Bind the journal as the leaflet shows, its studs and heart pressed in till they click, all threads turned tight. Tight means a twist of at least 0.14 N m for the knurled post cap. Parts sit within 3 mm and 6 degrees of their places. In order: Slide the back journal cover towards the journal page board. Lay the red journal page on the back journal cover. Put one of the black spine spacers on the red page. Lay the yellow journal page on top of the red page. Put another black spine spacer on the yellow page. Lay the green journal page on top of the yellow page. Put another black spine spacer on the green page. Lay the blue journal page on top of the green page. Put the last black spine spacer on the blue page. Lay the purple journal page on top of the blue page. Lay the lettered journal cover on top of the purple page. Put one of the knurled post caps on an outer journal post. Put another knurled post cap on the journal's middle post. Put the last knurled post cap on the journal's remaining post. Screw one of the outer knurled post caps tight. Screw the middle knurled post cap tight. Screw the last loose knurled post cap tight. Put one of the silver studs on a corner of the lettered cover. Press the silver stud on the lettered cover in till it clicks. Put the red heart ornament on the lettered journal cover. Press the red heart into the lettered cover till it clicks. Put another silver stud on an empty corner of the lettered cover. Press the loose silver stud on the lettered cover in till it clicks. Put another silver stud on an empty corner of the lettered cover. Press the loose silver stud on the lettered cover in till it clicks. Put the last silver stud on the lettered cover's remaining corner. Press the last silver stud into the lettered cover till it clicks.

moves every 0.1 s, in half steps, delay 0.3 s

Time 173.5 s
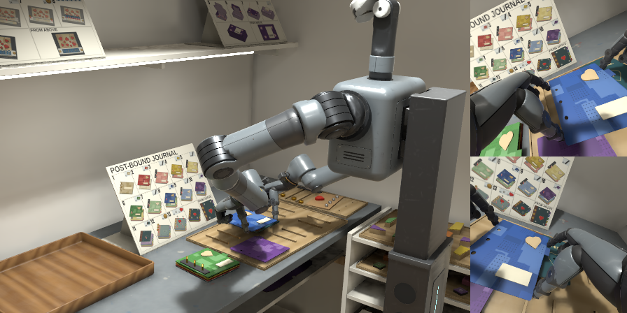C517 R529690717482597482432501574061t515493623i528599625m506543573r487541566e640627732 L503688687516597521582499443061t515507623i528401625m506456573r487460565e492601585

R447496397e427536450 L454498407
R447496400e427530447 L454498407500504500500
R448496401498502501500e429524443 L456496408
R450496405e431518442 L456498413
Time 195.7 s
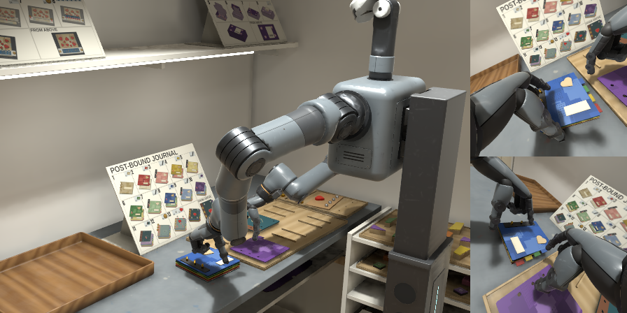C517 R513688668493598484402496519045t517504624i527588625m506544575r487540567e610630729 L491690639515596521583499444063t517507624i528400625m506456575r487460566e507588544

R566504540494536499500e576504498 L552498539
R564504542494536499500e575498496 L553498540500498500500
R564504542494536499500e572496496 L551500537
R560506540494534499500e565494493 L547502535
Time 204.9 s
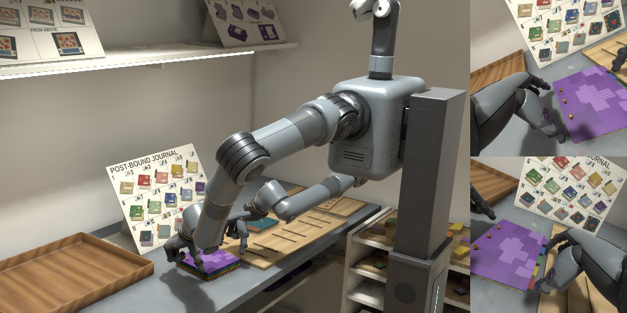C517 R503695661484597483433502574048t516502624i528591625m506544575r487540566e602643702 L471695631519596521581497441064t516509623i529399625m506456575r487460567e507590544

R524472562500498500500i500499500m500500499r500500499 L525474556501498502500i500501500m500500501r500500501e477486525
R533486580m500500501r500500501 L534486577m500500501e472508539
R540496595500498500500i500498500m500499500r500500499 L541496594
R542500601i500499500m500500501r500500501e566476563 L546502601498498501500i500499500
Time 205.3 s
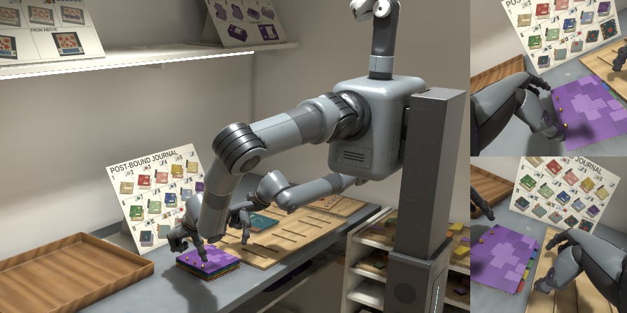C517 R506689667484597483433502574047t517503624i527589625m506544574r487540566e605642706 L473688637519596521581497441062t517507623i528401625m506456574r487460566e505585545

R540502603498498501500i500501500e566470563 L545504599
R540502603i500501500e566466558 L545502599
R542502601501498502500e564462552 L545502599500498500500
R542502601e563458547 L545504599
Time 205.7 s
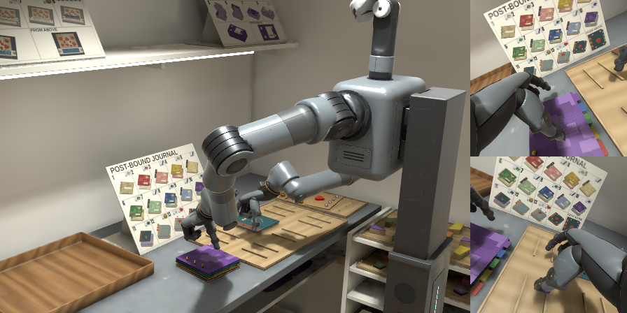C517 R515688690484597482432502573045t517504624i527588625m506544575r487540567e621637722 L483688659517596521582498442062t517507623i528401625m506456575r487460567e497591559

R542502601500498500500e560454543 L545504599498498501500
R542502601498498501500e556450538 L544502597500498503500
R540502603e551448534 L544502597500498503500
R542504601500498500500e546448531 L544502597
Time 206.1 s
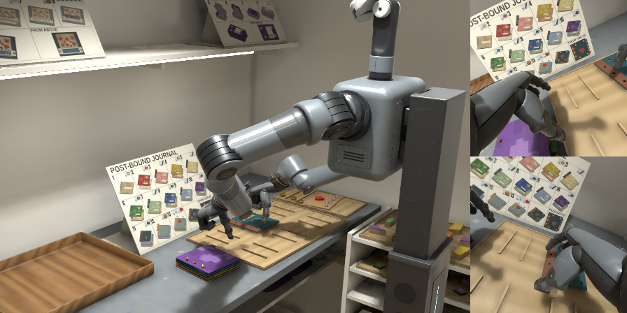C517 R524688713483597482431502572045t517504624i527588625m506544575r487540567e634628733 L493688680517596521582497443062t517507623i528401625m506456575r487460567e494600576

R539504598e541448527 L544502597501498502500
R535508586e530458520 L539506588
R528514569e521472511 L533510573500498500500
R519520548501498502500e512486503 L524514552500498500500
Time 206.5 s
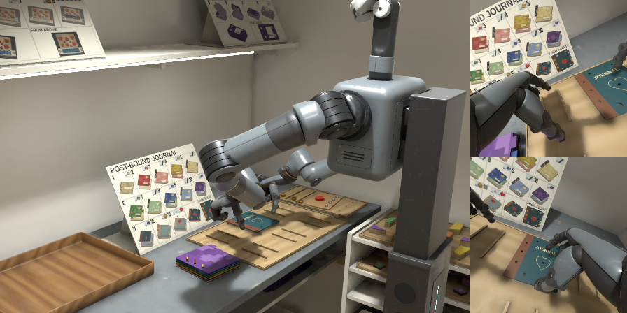C517 R533689735483597481430502571045t517504624i527588625m506544575r487540567e644617739 L503689701516597521583498444062t517507623i528401625m506456575r487460567e495608595

R511520527 L515514534
R504518509500500500500 L506512515
R501516502 L502508503
hold
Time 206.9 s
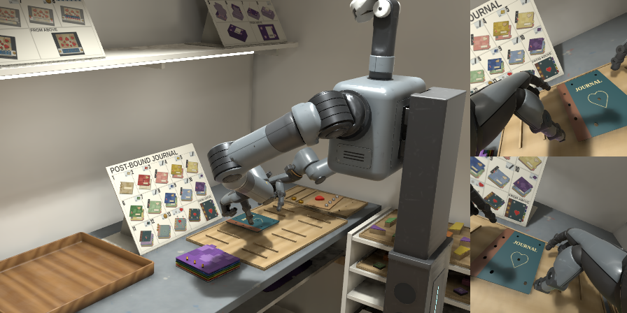C517 R537693746483597481429501570045t517504624i527588625m506544575r487540567e647613741 L508692714515597521584498445062t517507623i528401625m506456575r487460567e499612608

L499502498
hold
hold
hold
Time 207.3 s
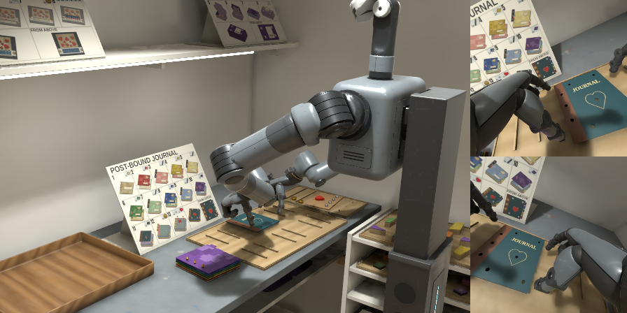C517 R537695746483597481429502571045t517504624i527588625m506544575r487540567e647614740 L508693714515597521584499445062t517507623i528401625m506456575r487460567e500613608

R499506498 L502506499
R499514498 L501512502
R500522500 L502520503
R500526500501502502500 L502526503
R500526500 L501528502501500502500
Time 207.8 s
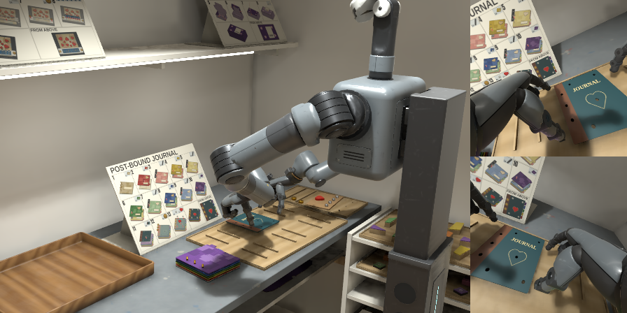C517 R537696746483597481429502571045t517504624i527588625m506544575r487540567e647615740 L509694714515597521584499445062t517507623i528401625m506456575r487460567e500614608

R500522500 L500524500
R499514498 L502514499
R498510497 L502508503
R495506494 L504504505
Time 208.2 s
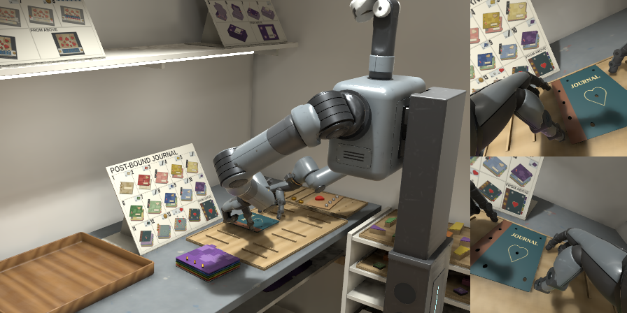C517 R537701746482597481430501571045t517504624i527588625m506544575r487540567e646619737 L509699715515597521584499445062t517507623i528401625m506456575r487460567e503617609

R494506492 L505502506
R494506492 L505500506
Le497494510
R497504492 Li500499499
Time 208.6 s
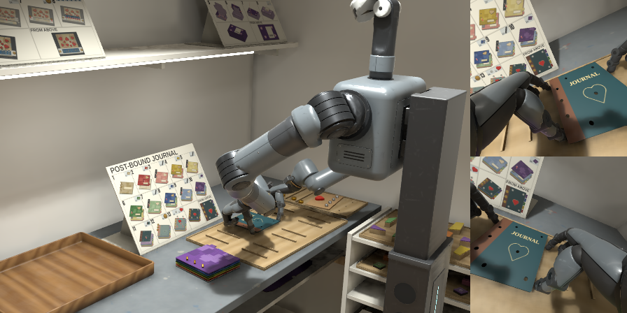C517 R537702746482597481430501571046t516503624i527588625m506544575r487540567e645620737 L509701716515597522584499445062t517507623i528401625m506456575r487460567e504618610

Rt503502500 Lt501500500
R495504494 Li500500499
Rt504502500 Lt502499501
Li500501501
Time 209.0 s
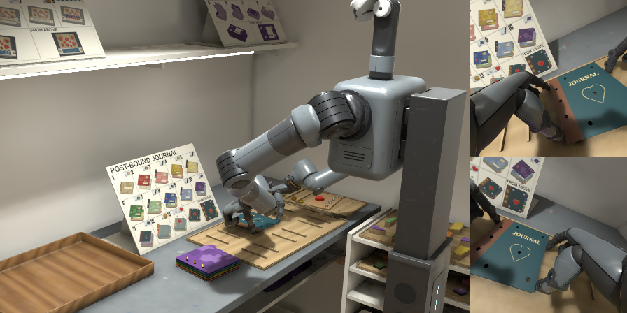C517 R536702745483597481430501571046t515503623i527588625m506544575r487540567e645620737 L510701716514597521584500446062t516507623i528401625m506456575r487460567e504617611

R498502494 L502496503i500502501
R498496494t504503501 L504490505
R496482495 L504480505t503500500i500501500
R494468492 L503468500
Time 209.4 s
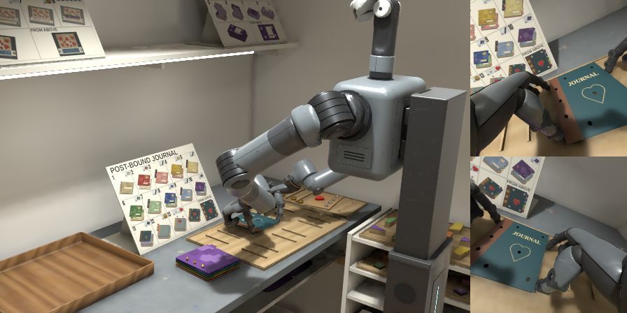C517 R536702745483597482430501571046t516504623i527589625m506544575r487540567e645620737 L510700716514597521584499446062t516507624i528401625m506456575r487460567e503617611

R491458479t504501500e502482513 L499458488500502500500
R486456465i500499500 L493456475
R477464447498500501500 L485464456
R470474427498502501500 L477474437502502499500e473472438
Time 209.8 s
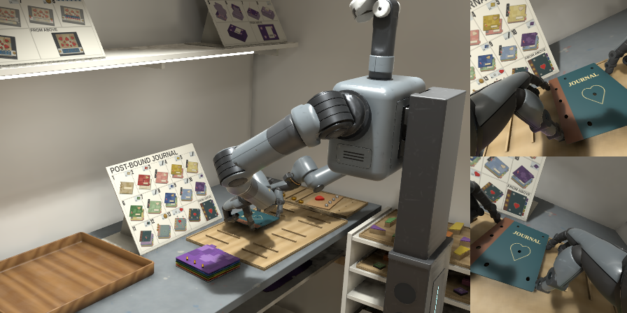C517 R536697744482597482430501571045t517505624i527589625m506544575r487540567e646617738 L509695715514597521584500445062t516507623i528401625m506456575r487460567e501614609

R464484409 L471484422t504500501i500500501e476470425
R461490399500502500500 L466492413500504497500e481470419
R460494395498502501500 L466498408e488472414
R460494397498502501500 L466498408500502500500t503500500e493468415
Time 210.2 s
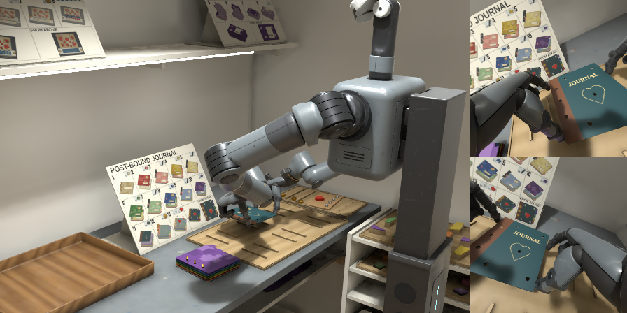C517 R531692731482597482431501572045t517505623i527589625m506544575r487540567e643621737 L503689702514597521583500445062t516507624i528401625m506456575r487460567e495608596

R460496397498502501500t503500500 L467496410500502500500t502501500i500499500m500500499r500500499
R460496397498502501500i500498500e445544457 L467496410t501501500i500501500r500500498
R460496397500502500500e442540456 L468496409502504499500m500500498
R460496397500502500500e440536450 L468496409t502500500
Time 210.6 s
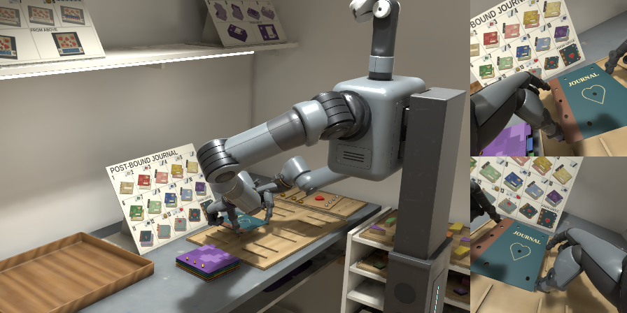C517 R523691710482597482432501573045t517505623i527589625m506544575r487540567e634632729 L495689682514597520582500443062t515507624i528400626m506456575r487460567e494601577

R460496397498502501500t503501501e440532447 L467498410500504497500
R460494397498502501500i500500501e438528444 L467498410
R460494397498502501500e438526442 L467498410
R462498403498502501500e443520441 L470498415500504500500
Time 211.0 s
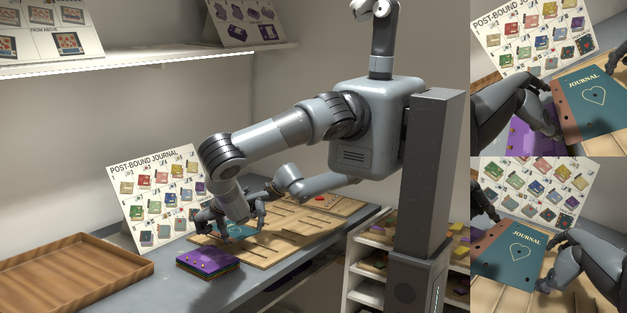C517 R515691689482597482433501575046t517503623i527587625m506544575r487540567e622639719 L486688662515597520581500442061t515507623i528403626m506456573r487460565e497593561

R467500417t502501500e450512447 L476502428
R474504432t501500500i500502499m500500499r500500499e461506455 L482508443
R485510456t500499500e474504469 L492512466
R491512474498500501500t501500500m500500498r500500498e485502484 L500514483
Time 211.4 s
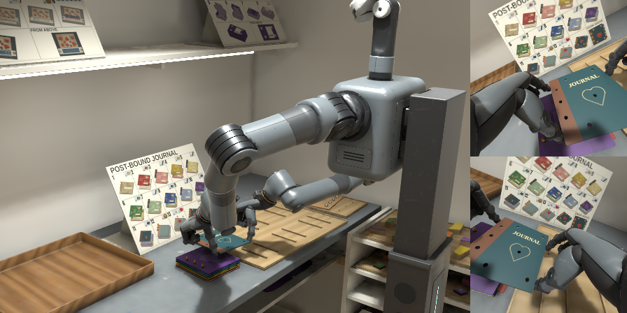C517 R508691669482597482435501576046t517503624i527588626m506544575r487540567e610643707 L479689643515597519580500440061t514507623i528403626m506456573r487460565e502586549

R494508489t501501500i500499500 L503510498
R496504495 L505508504502502499500
hold
hold
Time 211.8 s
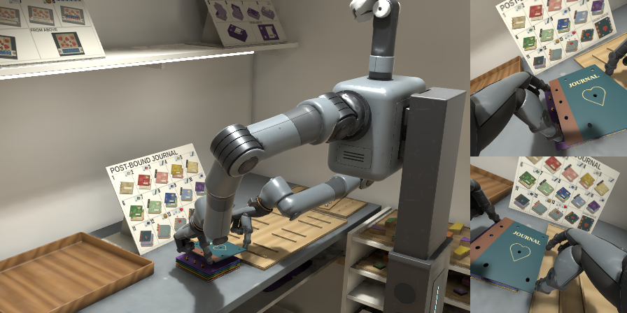C517 R506693663481597482435501576046t516503624i527588625m506544573r487540565e607644703 L477691637515597520580499441061t514508623i528404626m506456573r487460565e504587547

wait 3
R495498494 L504500502
R492498489501500502500 L500500500
R485496484503500500500 L495502494503502498500
R481496479502498499500 L490502487
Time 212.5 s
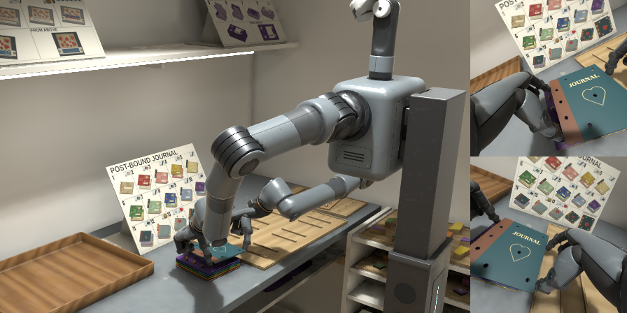C517 R506694664481597482435501576046t516503624i527588625m506544573r487540565e607644703 L477692638515597520580500440061t515508623i528404626m506456573r487460565e505587546

R480498477502498499500 L489504486502502496500
R481500482502498499500 L492506489505500496500
R485502486 L496508495503500498500
R491504492 L502508499
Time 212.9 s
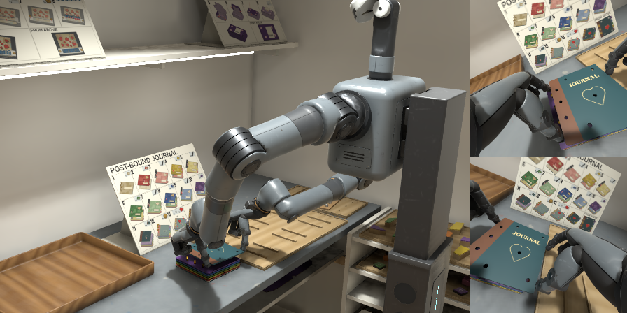C517 R504694661482597484435501576045t515503624i527587625m506544573r487540565e604644700 L474692635516597521580500440061t514508623i528404626m506456573r487460565e506588545

R496506495 L504508505
R498506497 L506510505
R498504497 L506506505502502499500
R496502495 L506504505
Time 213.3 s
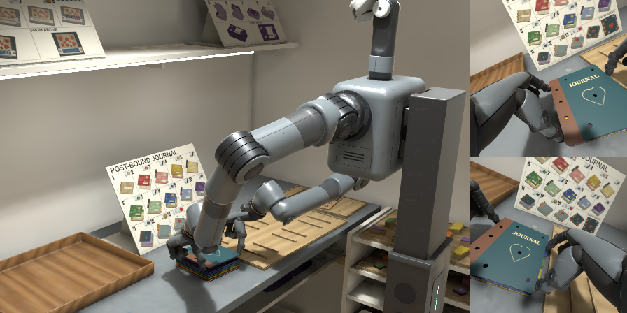C517 R501695659483597485435501576045t515503624i527587625m506544573r487540565e601644698 L472694633517596522581500441061t515508623i528404626m506456573r487460565e507590544

hold
L506500505
hold
hold
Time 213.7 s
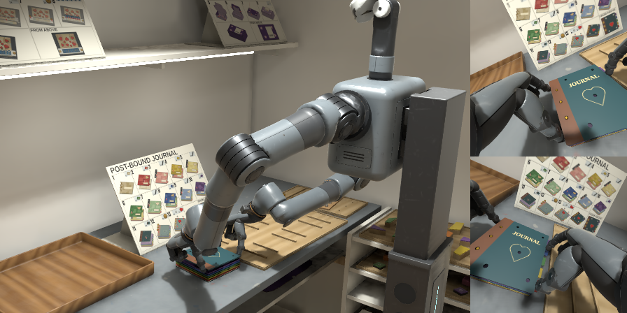C517 R501697659483597485435501576045t515503624i527587625m506544573r487540565e601644698 L472696633517596522581500441061t515508623i528404626m506456573r487460565e507591544

R498500497501498502500 L506502505
L506504505
R498502497 L506504505502502499500
R498502497500500500500t501502500 L505504504
R502500499t501501500i500501500 L503504500i500497499
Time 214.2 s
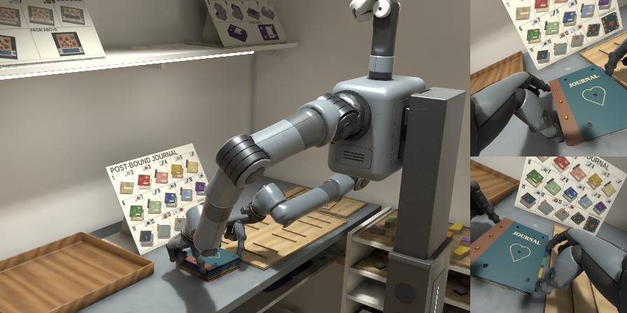C517 R501697659483597485435500576045t515503624i527587625m506544573r487540565e601644698 L472696633517596522580500441061t515508623i528404626m506456573r487460565e508592544

R504498502t501500500i500502500m500500501r500500501 L500500497t502500500i500496499m500500501r500500501
R506498505t501498500i500503500m500500502r500500502 L496498495t502501500i501495499m500500502
R507496510t501498500 L495496494
R507490510 L492490493
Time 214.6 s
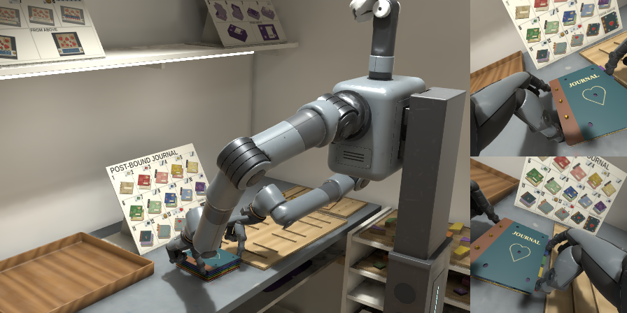C517 R502697659483597485435500576045t516504623i527588625m506544573r487540565e602644698 L472697633517596523580500440061t516507623i528404626m506456573r487460565e508593544

R505486506 L494486495
R502490503 L498488497
R501496502
hold
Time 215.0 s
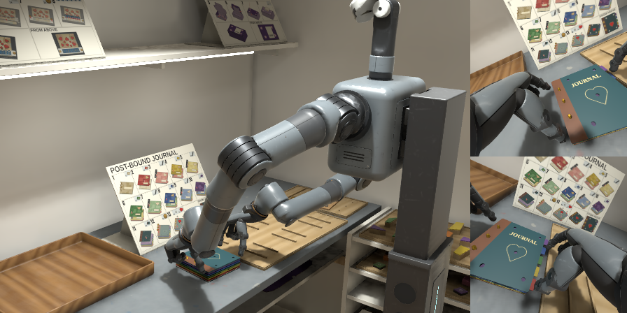C517 R503695661483597485435500576048t516502623i528590625m506544575r487540567e603644699 L471695631518596523580500440065t517509623i529399625m506456575r487460566e508591543

hold
R500492500 L498496501
R501484502t501503500i500497500e496498508 L498490501
R505474506500502500500t500508500i499492500e500496513 L500480500
R509468518502504499500t500512500i499488500 L502474499
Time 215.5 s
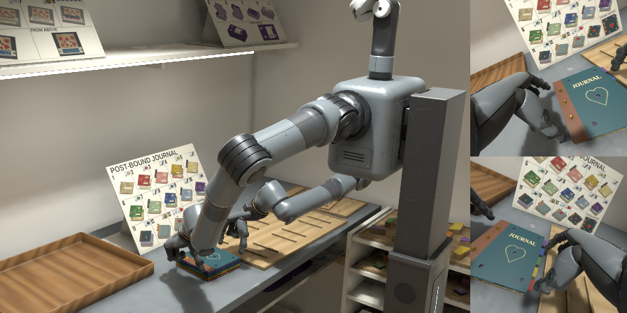C517 R503695661483597485435500576048t516502623i528590625m506544575r487540567e603644699 L471694631518596523580500440065t517509623i529399625m506456575r487460566e508590543

R518468537500510497500t500511500i499488500 L500468500
R527474555500514497500t500510500i499488500 L502470499
R534484575500520497500t500508500i499488500 L501476502
R542494589501526494500t500507500i500495500e542500529 L501486502
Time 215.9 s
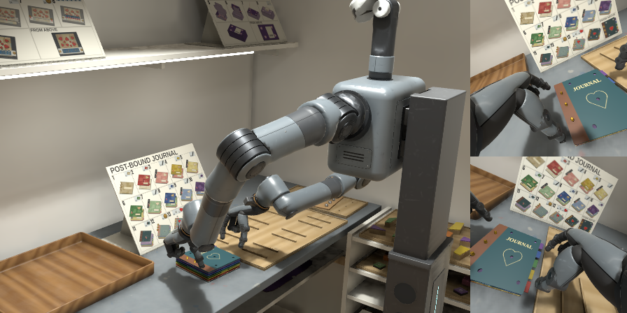C517 R504689664483598486437500577034t517511624i527581625m506544575r487540567e605644702 L471690631518596523580500440065t517509623i529399625m506456575r487460566e508585542

R545500596501528494500t500508500i499495500e543498530
R544500597502526496500t500498500m500500499r500500499e543496527 L500498500
R544500597504526495500t500498500i500496500e544496525
R544500597502528493500t500503500i500499500m500499500r500499500e541494521
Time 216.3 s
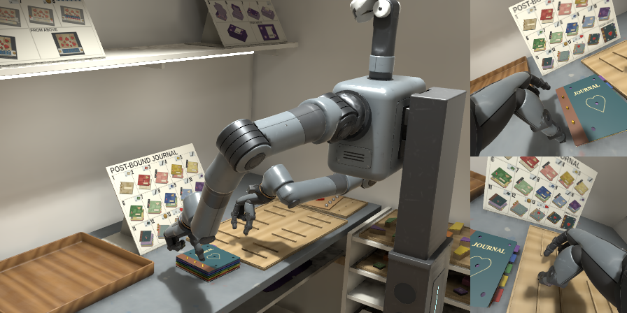C517 R512686681484598489450502587019t517521624i526569625m506544575r487540567e614644708 L471686631518596523580500440065t517509623i529399625m506456575r487460566e507582542

R545502596501528494500t500503500i500498500m500499500r500499500e539492521
R544502597502526496500m500500499r500500499
R545502599502526493500t500503500i500501500m500501500r500501500
R545500599502528493500i500501500
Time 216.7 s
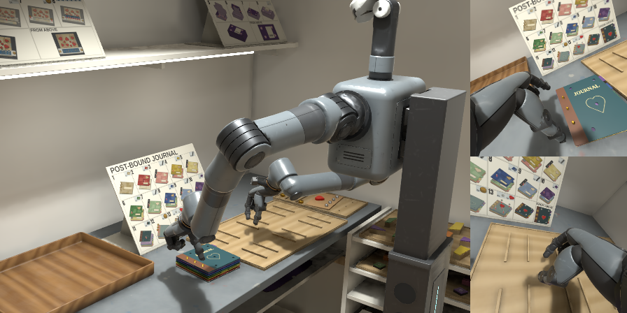C517 R522686702486599493469502595016t517522624i525566625m506543575r487540566e623642713 L471685631518596523580500440065t517509623i529399625m506456575r487460566e507582542

R545500596502528496500m500500501r500500501e527488519
R545500596502526496500e526486521
R544500597501526494500e522488519
R544502597502528493500e515488516
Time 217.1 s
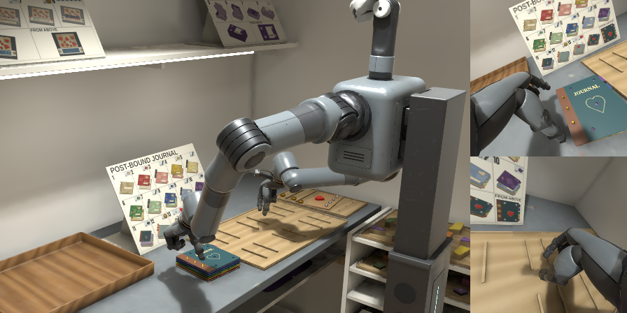C517 R532686723488599496488502599013t517526624i525566625m506544574r487541566e631640717 L471685631518596523580500440065t517509623i529399625m506456575r487460566e507582542

R544502597502528493500e513488518
R544500597502526496500e512488516
R544500597502526496500e509488516
R544500597502526496500e503488518
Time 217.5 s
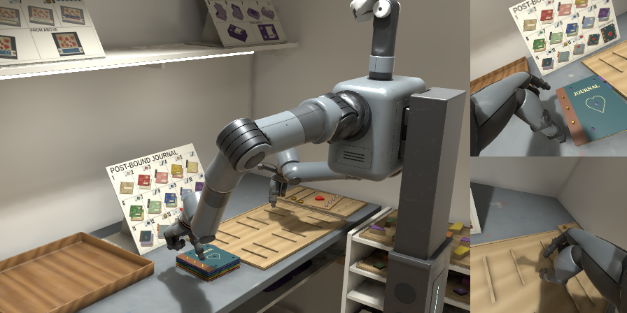C517 R542687745492600499509501600012t517526624i525566625m506544575r487540567e634638721 L471685631518596523580500440065t517509623i529399625m506456575r487460566e507582542

R544500597502526493500e497488520
R545500599502528493500e493486520
R544500597502528496500
R542500596502526496500
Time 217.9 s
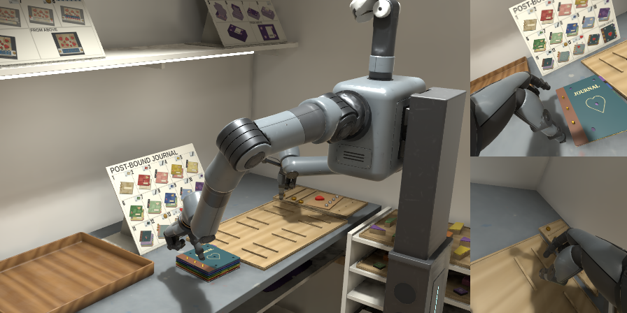C517 R550687763494600501526500597012t517526624i525566625m506544575r487540567e636636723 L471685631518596523580500440065t517509623i529399625m506456575r487460566e507582542

R541504587502524496500
R534506577502520496500
R525510556502516496500
R515512536500510497500
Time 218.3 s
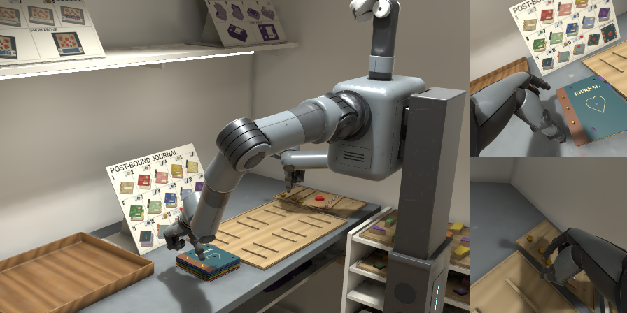C517 R561687787499600503547498588012t517526624i525566625m506544575r487540567e632632728 L471685631518596523580500440065t517509623i529399625m506456575r487460566e507582542

R508512517502504499500
R504508505
hold
hold
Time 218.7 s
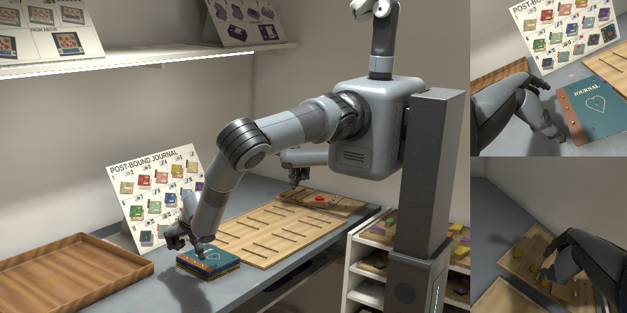C517 R566690797502600503555497583012t517526624i525566625m506544575r487540567e629631730 L471685631518596523580500440065t517509623i529399625m506456575r487460566e507582542

hold
hold
hold
R499506498e498496504
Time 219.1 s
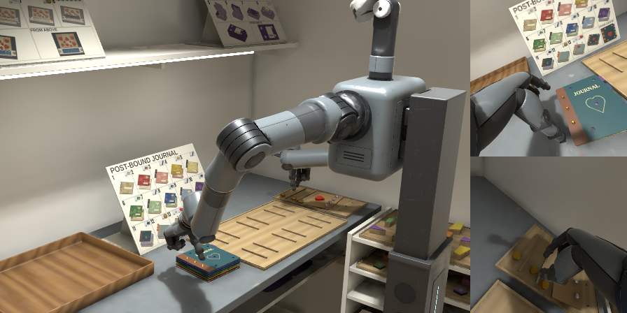C517 R566691798502600504555496583012t517526624i525566625m506544575r487540567e629631730 L471685631518596523580500440065t517509623i529399625m506456575r487460566e507582542

R499516498
R498526497
R496534495498502501500
R498534497
R498530497500500500500
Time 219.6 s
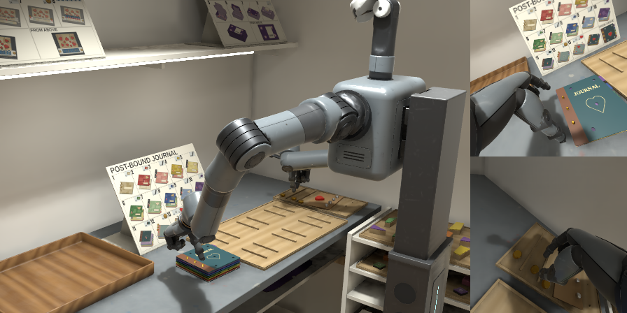C517 R566694797502600504555496583012t517526624i525566625m506544575r487540567e628631730 L471685631518596523580500440065t517509623i529399625m506456575r487460566e508582542

R499524498
R500518500
R500514500
R500508500
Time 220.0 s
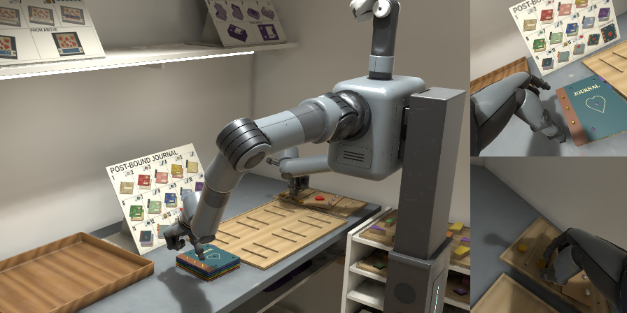C517 R565700797502600503556496583012t517526624i525566625m506544575r487540567e626633729 L471685631518596523580500440065t517509623i529399625m506456575r487460566e508582542

hold
hold
Rt500503500i499496500
Rt500505500i499494500
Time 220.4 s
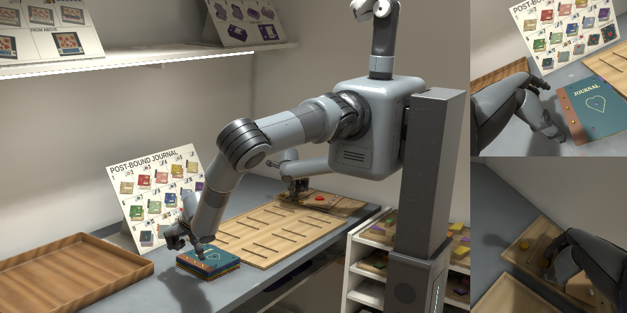C517 R565702797502600503556496583012t517527624i525566625m506544575r487540567e625633728 L471685631518596523580500440065t517509623i529399625m506456575r487460566e508582542

Ri499494500
Rt500506500i499493500
Rt501502499i500498499
Rt501505499i499495498m500500499r500500499
Rt501509497i499491496m500500497r500500497
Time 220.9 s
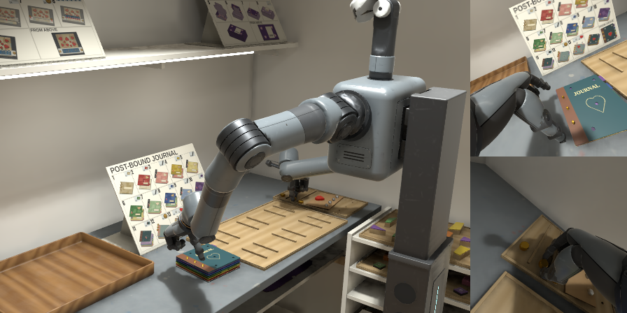C517 R565702797502600503556496583007t516529624i525561626m506544575r487540567e625633728 L471685631518596523580500440065t517509623i529399625m506456575r487460566e508582542

Rt502513497i499489496
Ri499490497m500500497r500500497
Rt502511497m500500497r500500497
Rm500500497r500500497
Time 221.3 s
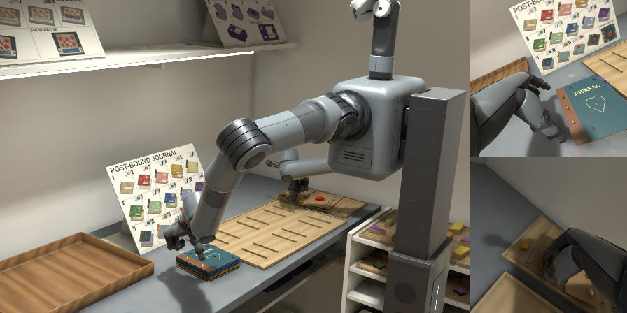C517 R565702797502600503556496583006t516529624i525559625m506544574r487540566e625633728 L471685631518596523580500440065t517509623i529399625m506456575r487460566e508582542

Rm500500497r500500497 L497500500500504500500
R503500500 L496500498501508502500
R503490500m500500497r500500497 L494500495500514503500
R502478499 L490498493498520504500
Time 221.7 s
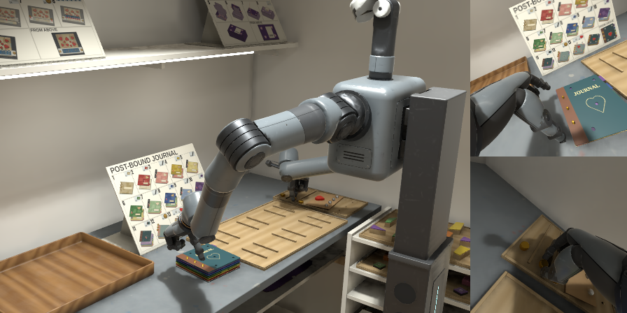C517 R565702797502600503556496583005t516530623i525559625m506544569r487540561e625633728 L471685631518596523580500440065t517509623i529399625m506456575r487460566e508582542

R499462496500498500500 L484498489498528507500
R494452489500496500500i499490496m500500497r500501499 L484500485498532507500
R487452472500490500500e522494506 L482498483499534508500
R477462453500482500500 L482498486499534508500
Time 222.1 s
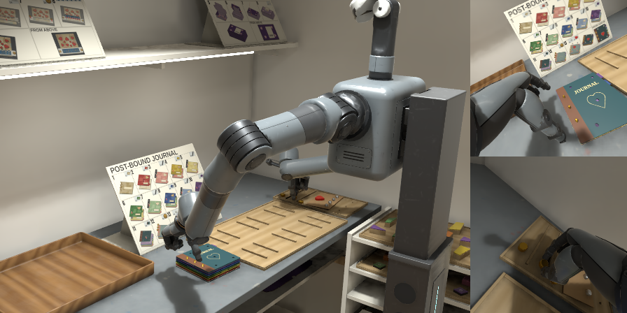C517 R565699797502600503556496583005t515530623i525559625m506544566r487540558e627632729 L469685630518596520572501430065t517509623i529399625m506456575r487460566e508583542

R465476431499474498500t503511497m500501499r500501499 L482498486496534508500
R456488415499468498500 L480498487496536508500e499518506
R453496408500464500500 L482500486499536508500e498520507
R452498403500464500500 L482500483498534507500e494512509
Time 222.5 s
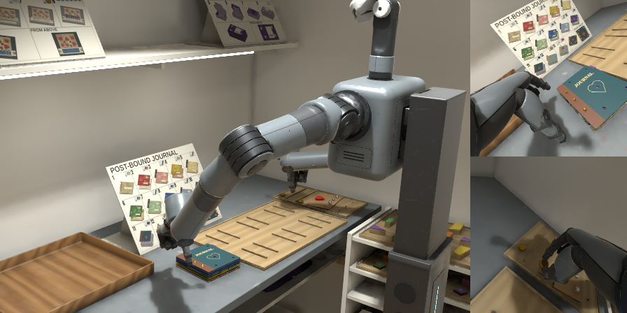C517 R561689789501600504547496588005t515530623i525559625m506544564r487541557e632632728 L465685626516598514551504414065t517509623i529399625m506456575r487460566e508586542

R451498402500464500500 L482496486499534508500
R452498403500462500500e501508492 L482498486498534507500
R452500403500462500500e496506495 L482498486496534508500
R450500405498462501500e490508493 L482498486496534508500
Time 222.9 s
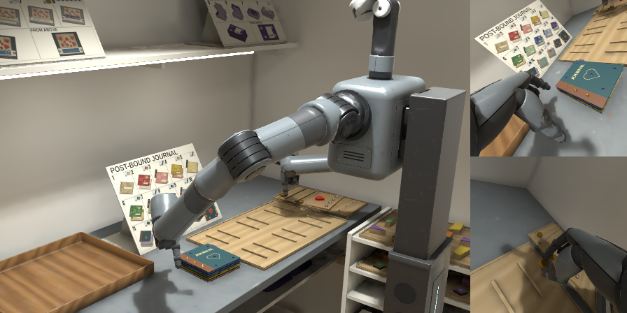C517 R552688772501600504526496597005t515530623i525560625m506545563r487542557e634634726 L461685624513599509530505405065t517509623i529399625m506456575r487460566e508588543

R449500403498462501500e486508491 L482500486499534508500
R452498403500464500500e481508492 L482500486499534508500
R450498405500464500500e476508491 L482498486498536507500
R450498405498464501500e473508491 L484498485496534508500
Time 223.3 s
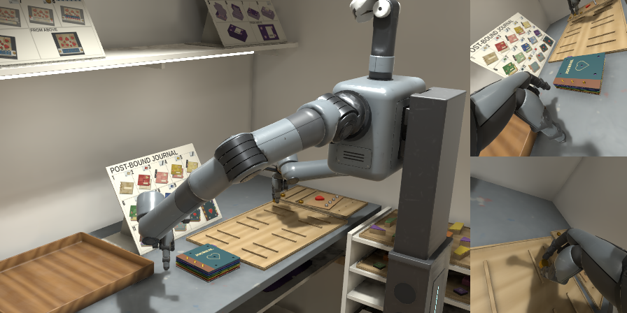C517 R540688748500600504494496600005t515530623i525560625m506545563r487542557e632636723 L457685620508600504501504400065t517509623i529399625m506456575r487460566e506591547

R450498405498462501500e471508492 L486498488498528507500
R452498403500462500500e466508491 L489500488496524505500
R452498403500462500500e462506489 L492500493498516504500
R452498403498462501500e459506489 L495500496500510503500
